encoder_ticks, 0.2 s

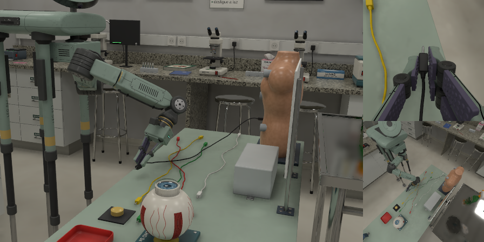R joints 67 111 -112 109 -101 104 136, 619 -314 816, -25 -70 -67, -97 21 14, 12. Torso joints 596. Base. Camera 1152 -1490 1294, -31 92 -25, 95 32 3
2805,3316,774,3285,894,3227,3599,12,596,0,0,2048

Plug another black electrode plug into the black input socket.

2822,3350,800,3329,865,3193,3541,0,596,0,0,2048
